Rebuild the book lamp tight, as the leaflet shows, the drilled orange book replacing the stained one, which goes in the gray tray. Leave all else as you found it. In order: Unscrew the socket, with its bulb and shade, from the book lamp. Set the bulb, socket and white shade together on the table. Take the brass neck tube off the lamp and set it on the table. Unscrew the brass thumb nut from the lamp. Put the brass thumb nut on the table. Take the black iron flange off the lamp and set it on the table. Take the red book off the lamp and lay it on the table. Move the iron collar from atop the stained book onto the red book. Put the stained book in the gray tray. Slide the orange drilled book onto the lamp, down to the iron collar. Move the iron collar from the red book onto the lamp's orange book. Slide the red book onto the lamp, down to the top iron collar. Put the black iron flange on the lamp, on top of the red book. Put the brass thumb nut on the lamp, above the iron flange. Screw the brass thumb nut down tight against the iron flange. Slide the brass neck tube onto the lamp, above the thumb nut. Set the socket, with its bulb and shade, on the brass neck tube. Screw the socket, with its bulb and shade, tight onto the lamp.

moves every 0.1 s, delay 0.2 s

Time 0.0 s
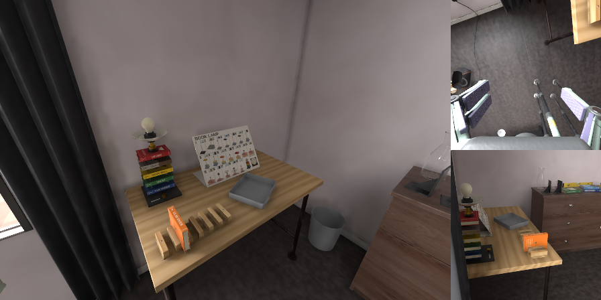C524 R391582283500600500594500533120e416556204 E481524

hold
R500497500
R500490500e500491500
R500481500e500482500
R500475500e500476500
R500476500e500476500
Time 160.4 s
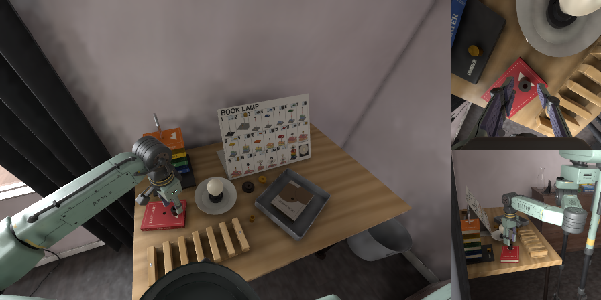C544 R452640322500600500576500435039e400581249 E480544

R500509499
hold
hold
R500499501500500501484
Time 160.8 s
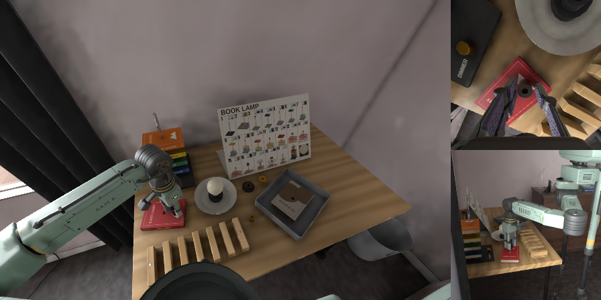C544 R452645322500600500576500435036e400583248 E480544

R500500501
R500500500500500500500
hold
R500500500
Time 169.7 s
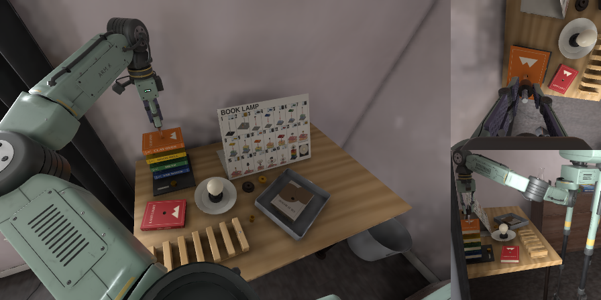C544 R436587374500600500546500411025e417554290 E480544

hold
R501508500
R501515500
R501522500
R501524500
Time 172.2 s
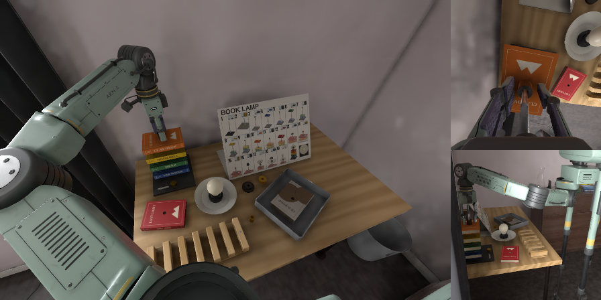C544 R436602374500600500546500411044e414561289 E480544

R500451499500501500503e511473503
R501445494e511471500
R502451485500502500510e506476494
R502468468500506500500e493486478
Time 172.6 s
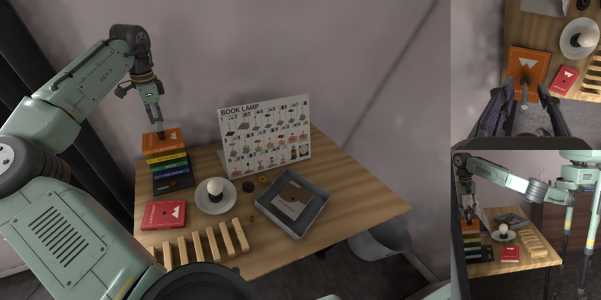C544 R436585374500600500546500411047e418551290 E480544

R503488453500509500514e482494462
R503503445500510500500e479493449
R504510443499511500515e480497447
R505519445499511500500e481509453
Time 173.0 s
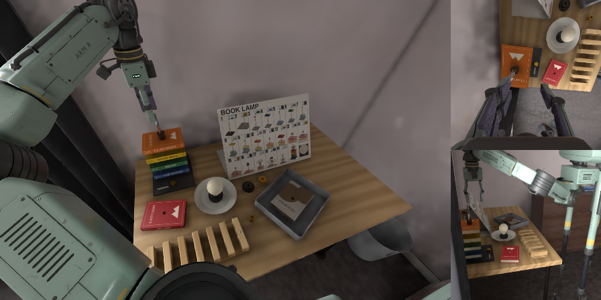C544 R438573363500600501539501408058e415547282 E480544

R505527450499511499513e482517456
R503534454499511499500e487510454
R503539458499510499514e490511456
R503545463499509499500e490520463
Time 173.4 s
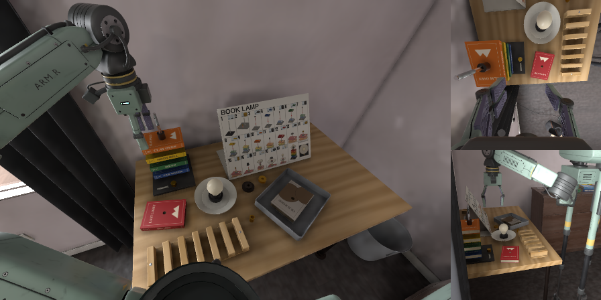C544 R440582338499600501522501403079e406550256 E480544

R503549471499507499515e491528473
R502553479499505499500e492530480
R501556486499503500515e493530486
R501556494e494529493
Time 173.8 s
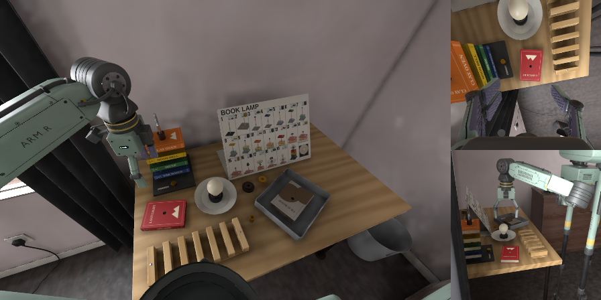C544 R441598325500600501512501401093e403557245 E480544

R501556498500501500513e496527497
R500556500e497527499
R500554500500500500509e497528499
R500543499e498522498
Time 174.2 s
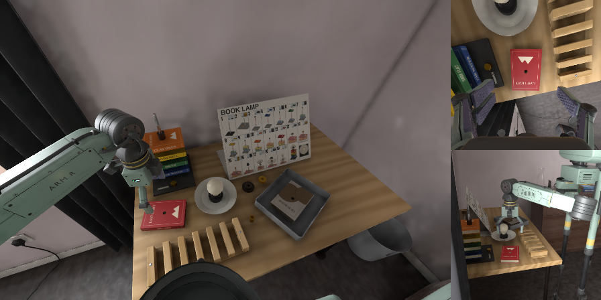C544 R441622321500600500509500400111e401569241 E480544

R501531499e499516499
R500515500e500506500
R500505500
hold
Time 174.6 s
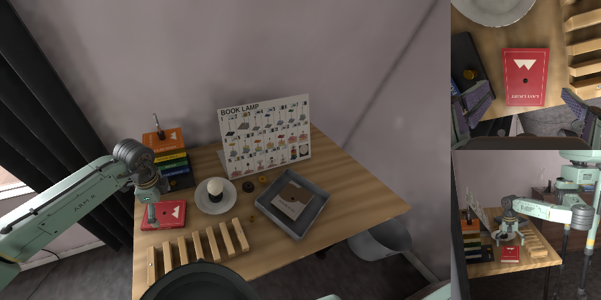C544 R441641321500600500509500400120e400579241 E480544

hold
R500507501
R500516501500500500492
R500524500
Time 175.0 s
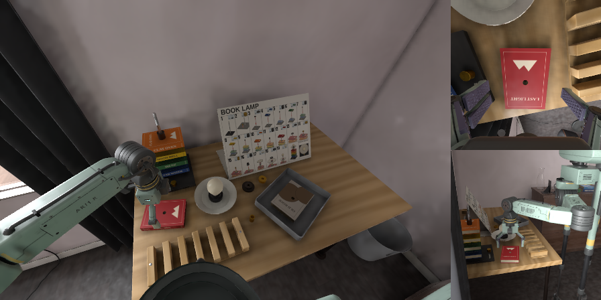C544 R441641321500600500509500400120e400578241 E480544

R500526500500500500488
R500521500
R500514500
R500506500
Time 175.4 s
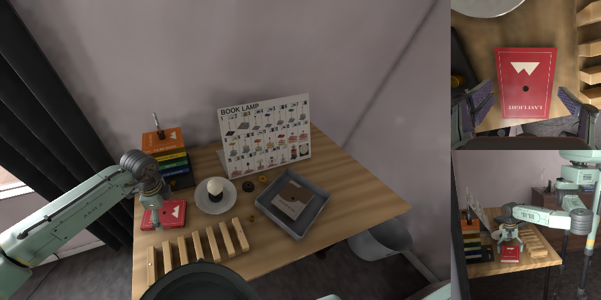C544 R441650321500600500509500400108e400583241 E480544

hold
hold
R500500500501500500481
hold
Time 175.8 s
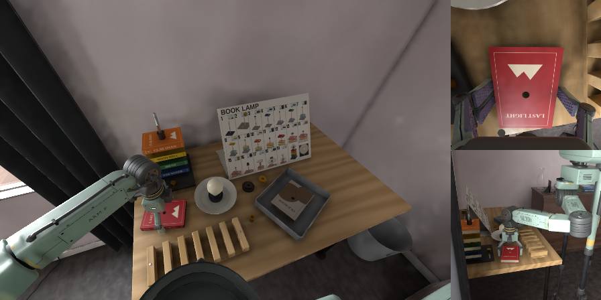C544 R441653321500600500509500400108e400585242 E480544

hold
hold
hold
hold
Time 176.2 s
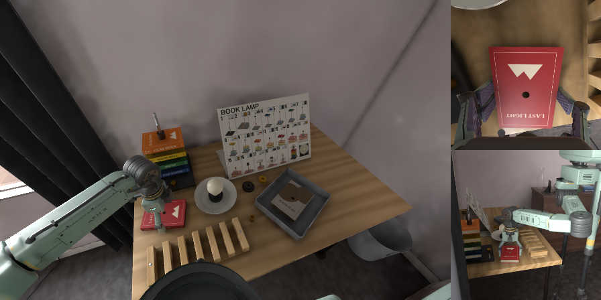C544 R441653321500600501509501400100e400585241 E480544

hold
hold
R500491500
R500481500
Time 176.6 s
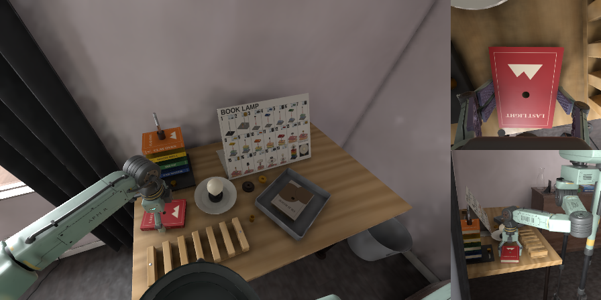C544 R441653321500600501509501400100e400585241 E480544

R500470500e499482500
R500462500
R500453500
R500448500
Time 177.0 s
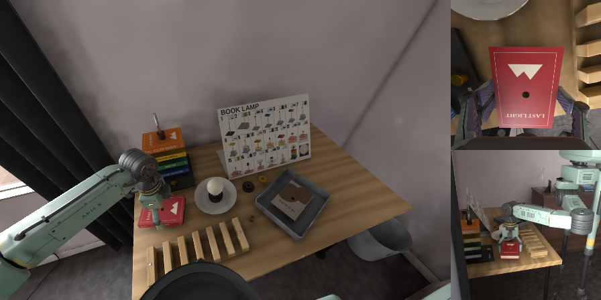C544 R441643321500600501509501400100e400580241 E480544

R500446500e502473501
R500445500e504469503
R500445500e504471502
R500446502e505473505
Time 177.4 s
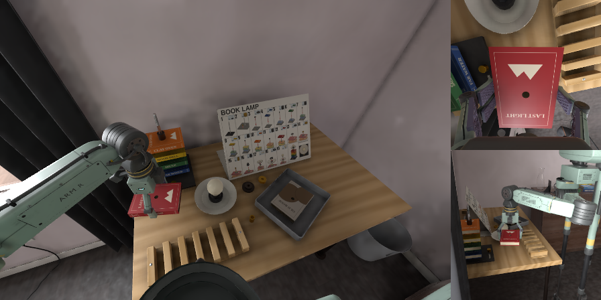C544 R441624321500600501509501400100e400572240 E480544

R499446507e506472510
R499448512499499500500e506472514
R498452519499497500500e508472522
R498454526500496500500e509474527
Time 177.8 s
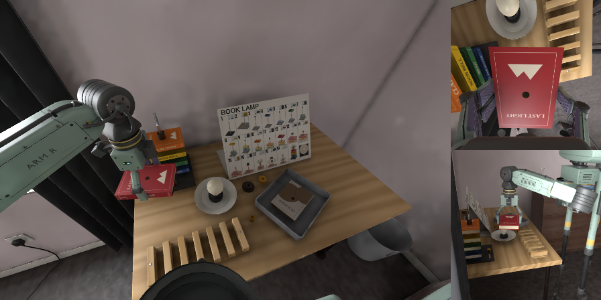C544 R441599324500600500509500400100e403557244 E480544

R497459533500495500500e511476531
R496461538500494500500e513476535
R496467542500494500500e515479538
R496473545501494501500e516483539
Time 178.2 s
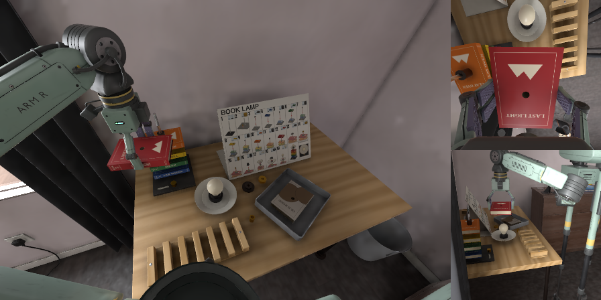C544 R440581337501600499516499401100e407547257 E480544

R496481549501494501500e518487542
R496487552501494501500e520491544
R495494552501494501500e521496544
R495499549501495501500e521500541
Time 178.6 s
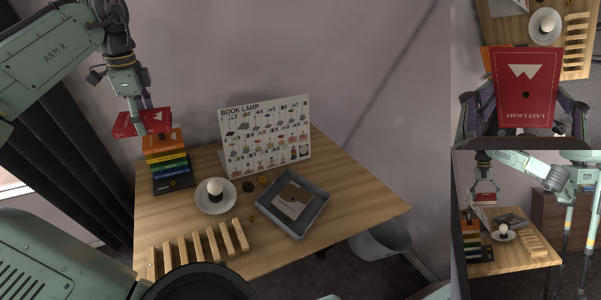C544 R438572354501600499523499403100e413542270 E480544

R496505540501496501500e517503532
R497511527501497501500e510505520
R498514514
R498514505
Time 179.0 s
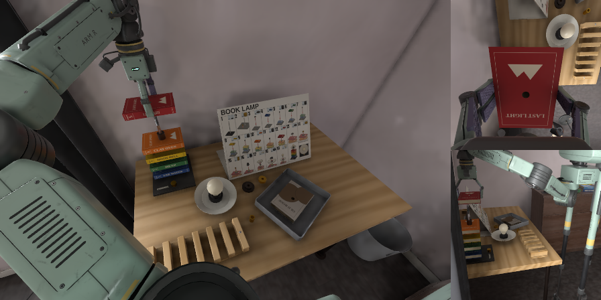C544 R437572372500600499530499405100e421541287 E480544

R499509501
hold
R500500500
hold
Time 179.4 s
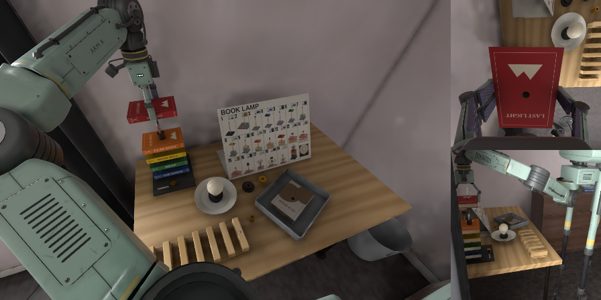C544 R436577374500600500530500405100e421544290 E480544

hold
R500500500
R500501500500499500500
R500503500
R500505500
R500506499
R500505499
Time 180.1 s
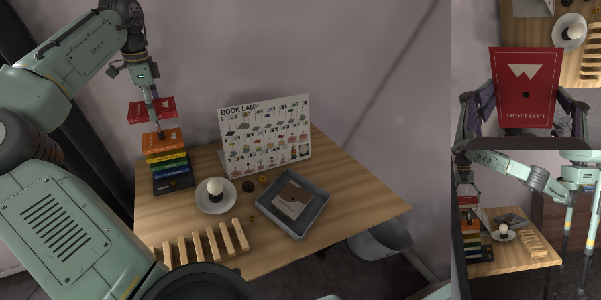C544 R436578374500600500531500405100e421544290 E480544

R500505500
R500505500
R500506500
R500505500
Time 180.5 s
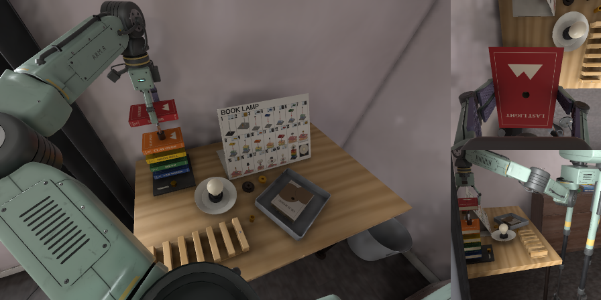C544 R436580374500600500531500405100e420545289 E480544

R500505500
R500505500
R500505500
R500505500
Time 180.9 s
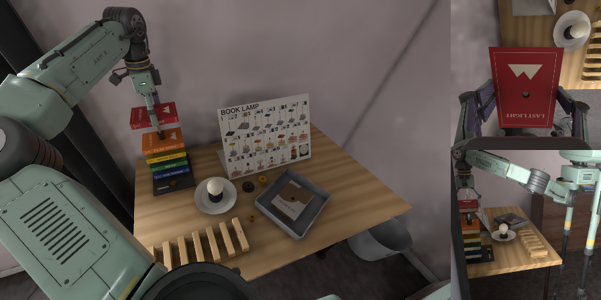C544 R436583374500600500531500405100e419547289 E480544

R500505500
R500505500e499500498
R500505500e499499498
R500505500
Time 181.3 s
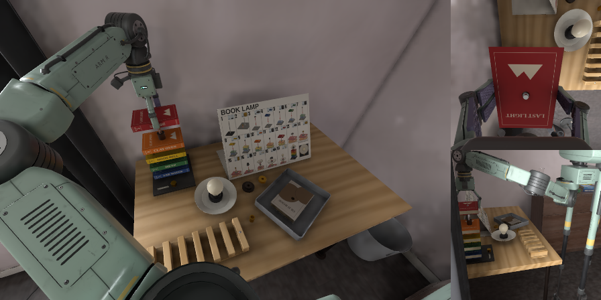C544 R436585374500600500531500405100e419548289 E480544

R500505500
R500506499
R500505499
R500505500
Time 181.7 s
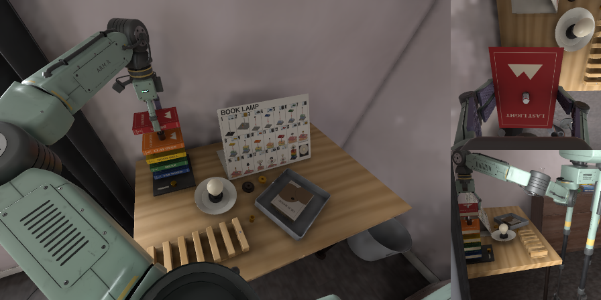C544 R436588375500600500531500405100e418549289 E480544

R500505500
R500506500
R500505500
R500499500
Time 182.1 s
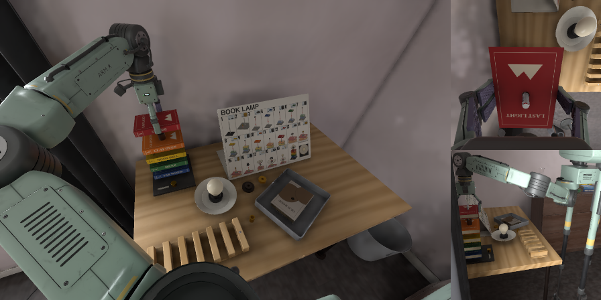C544 R436591374500600500531500405100e417550288 E480544

hold
hold
hold
hold
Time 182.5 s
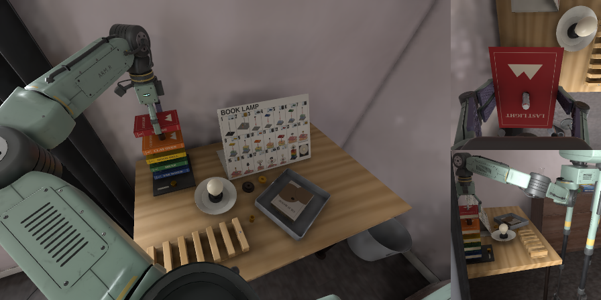C544 R436590374500600500531500405100e417550288 E480544

hold
hold
R500500500
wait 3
R499500500
hold
hold
R501499499
hold
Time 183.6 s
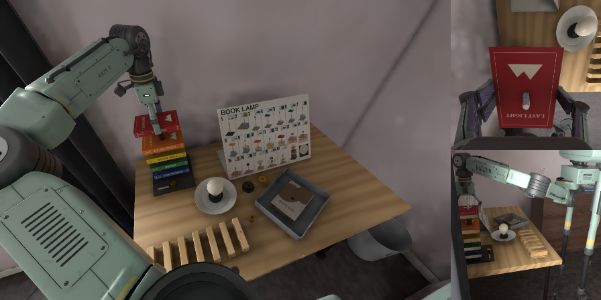C544 R436591374500600500531500405100e417550289 E480544

hold
R501499500
R501499501
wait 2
R500500500
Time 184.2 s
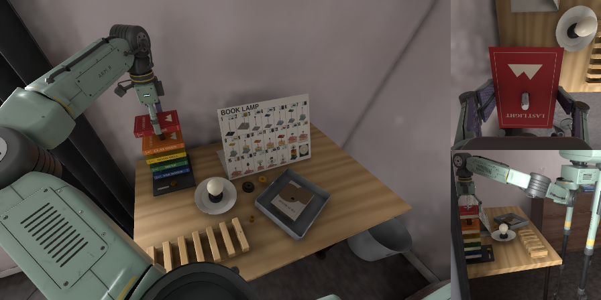C544 R436591374500600500531500405100e417550289 E480544

hold
hold
R500499500
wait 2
R500500500
R500501500
R500503500
R500505500
R500506500
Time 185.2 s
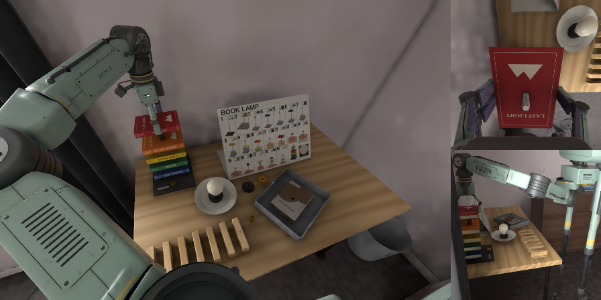C544 R436591374500600500531500405100e417551289 E480544

R500505500
R500505500
R500505500
R500506500
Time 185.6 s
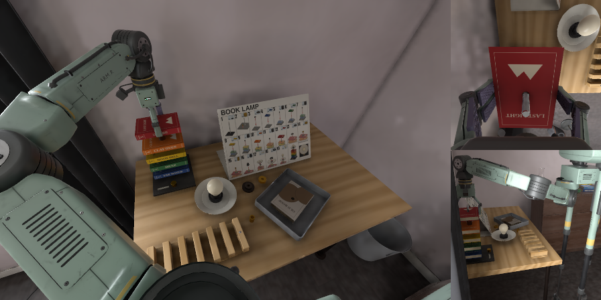C544 R436594374500600500531500405100e417552289 E480544

R500505500
R500505500
R500505499
R500506499
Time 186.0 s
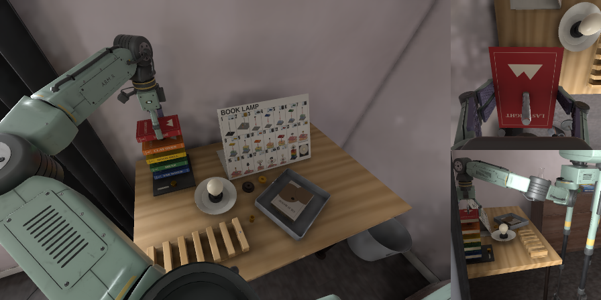C544 R436596375500600500531500405100e416554288 E480544

R501505500
R501504500
hold
R500500500
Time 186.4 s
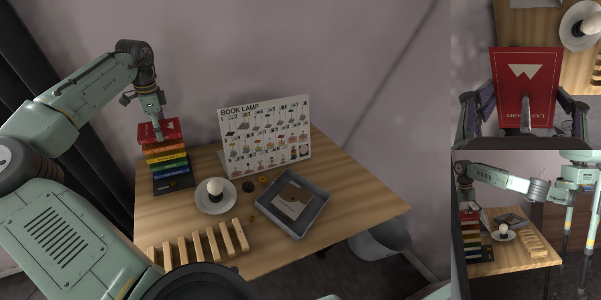C544 R436599374500600500531500405100e415555288 E480544

R500499500
hold
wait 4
R500500500500500500518
hold
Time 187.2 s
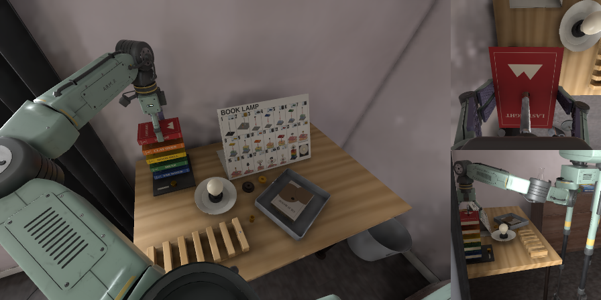C544 R436599374500600500531500405100e415555288 E480544

hold
hold
hold
hold
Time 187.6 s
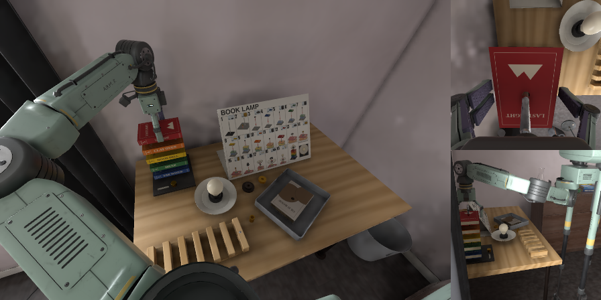C544 R436599374500600500531500405117e415555288 E480544

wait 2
R500490500
R500477500
R501461500
R504454499500499500496e512477503
